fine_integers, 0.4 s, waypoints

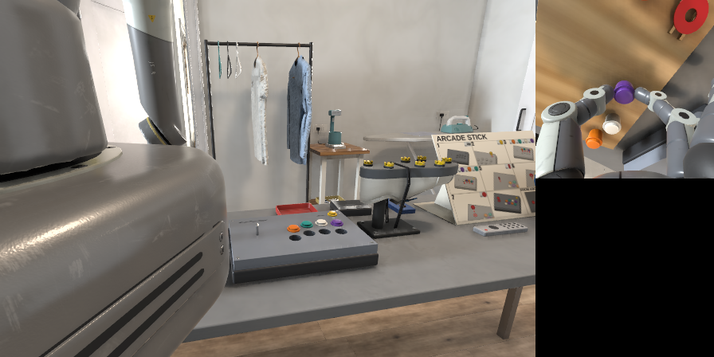R 483 264 40, 0 0 -100, 97 -26 0, 28, tips 0 -27 175, 30 119 162, 0 24 177, -30 118 163. Base. Camera 10 -178 377, 89 37 -27, 38 -93 -2
48343,26361,4026,24882,19139,-40,2784,0,-2723,17537,3034,11916,16169,0,2390,17743,-3034,11775,16304,0,0,0

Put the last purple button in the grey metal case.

48358,26392,6593,24882,19139,-40,1283,0,-1523,17237,3034,10610,17040,0,690,17243,-3034,10482,17167,2,0,0
